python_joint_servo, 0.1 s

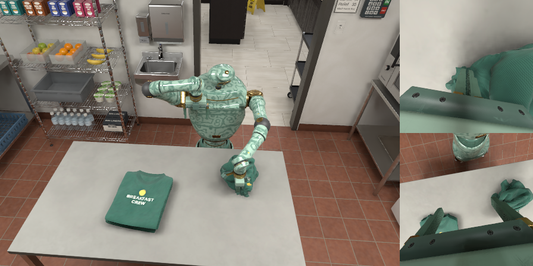R joints 150 35 -90 106 -93 130 -151, 388 -135 314, 0 0 -100, 0 100 0, 110. L joints 113 4 -116 44 141 -93 153, 676 100 20, 3 2 -100, -100 1 -3, 5. Torso joints 204. Base. Camera 1648 -96 1297, -75 -1 -66, -1 100 0
right.servo_j([2.618, 0.611, -1.574, 1.844, -1.632, 2.273, -2.638])
right.gripper.move(0.110)
left.servo_j([1.969, 0.078, -2.030, 0.771, 2.453, -1.622, 2.672])
left.gripper.move(0.005)
torso.move(0.204)
base.move(0.000, 0.000, 0.000)

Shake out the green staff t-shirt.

right.servo_j([2.619, 0.612, -1.574, 1.844, -1.631, 2.273, -2.638])
left.servo_j([1.999, 0.093, -2.022, 0.800, 2.466, -1.643, 2.692])
left.gripper.move(0.007)
